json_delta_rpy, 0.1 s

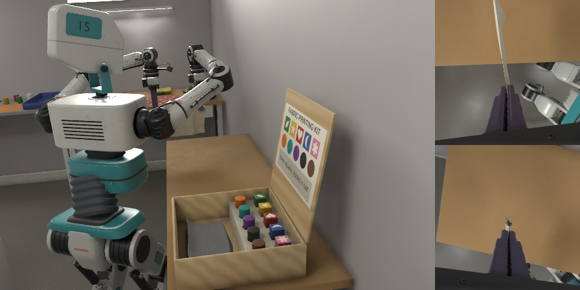R 516 -208 234, 0 0 -100, -85 -53 0, 2. L 405 -30 234, 0 0 -100, -84 -54 0, 2. Base. Camera -1085 -856 642, 89 32 -33, 32 -95 -5

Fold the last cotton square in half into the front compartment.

{"right": {"position": {"x": -5.9, "y": 0.1, "z": 2.1}, "rotation": {"roll": -0.4, "pitch": 0.2, "yaw": 0.1}, "grip": 0.04}, "left": {"position": {"x": -6.7, "y": -1.6, "z": 1.8}, "rotation": {"roll": 0.0, "pitch": 0.1, "yaw": 0.2}, "grip": 0.03}}
